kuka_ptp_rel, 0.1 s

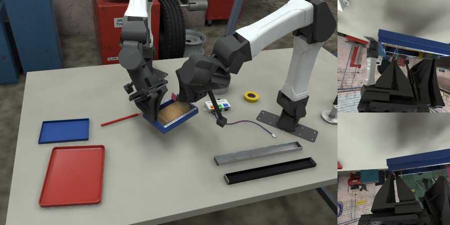R joints 31 13 103 30 61 -35, 394 -27 93, 17 67 -73, -97 26 1, 7. L joints 33 6 106 44 39 -59, 300 11 125, -23 -78 -58, 97 -25 -4, 0. Camera 960 353 664, -68 -39 -62, -54 84 5

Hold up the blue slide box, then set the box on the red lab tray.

R: GRIP(0.0)
L: PTP_REL {A1 -0.08, A2 0.01, A3 0.21, A4 0.02, A5 -0.01, A6 -0.12}
